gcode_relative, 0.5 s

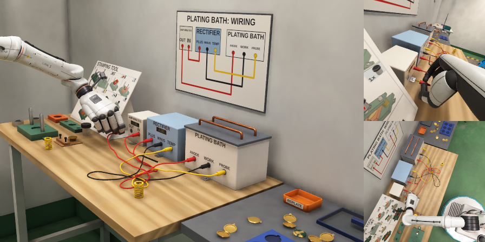R 727 52 840, 37 -8 -93, -2 -100 8, 0, tips 24 53 154, 26 78 156, 9 64 89, -14 61 79, -31 59 72. Base. Camera -62 -1312 1323, 61 75 -26, 78 -62 2

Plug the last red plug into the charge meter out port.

G91 G1 X2.3 Y-1.4 Z-2.1 A-0.1 B-0.2 C-0.2 S0.0
